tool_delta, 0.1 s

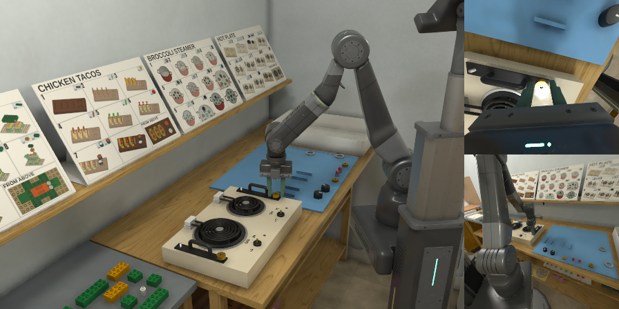R 131 747 1388, 0 100 0, 98 0 -18, 33. Base. Camera 830, -1 39 92, 100 3 0

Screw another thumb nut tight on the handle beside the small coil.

R500500499500500444500
